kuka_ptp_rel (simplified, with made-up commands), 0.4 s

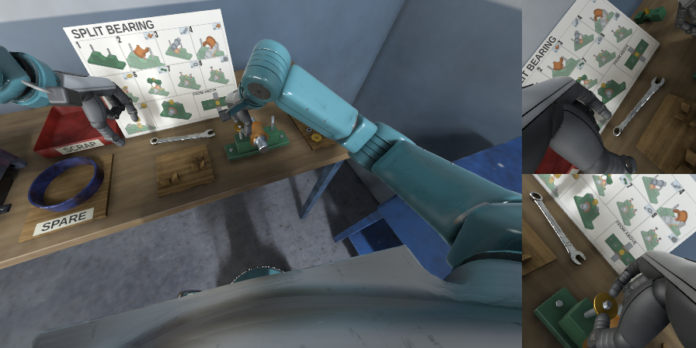R joints 67 17 -53 106 35 -95 44, 535 -32 98, 0 0 -100, 95 32 0, 16, tips 17 25 107, 17 67 108, 6 45 64. L joints 99 60 -75 124 69 -79 53, 496 216 180, 0 0 -100, -98 21 0, 40, tips 16 -9 124, 15 -84 126, 6 -43 74. Torso joints 257. Base. Camera 156 -14 447, 52 -11 -85, -20 -98 0

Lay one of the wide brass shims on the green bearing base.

R: PTP_REL {A1 -2.13, A2 0.49, A3 -1.08, A4 -0.34, A5 -1.78, A6 2.32, A7 -0.03}
R: GRIP(1.1)
L: GRIP(39.5)
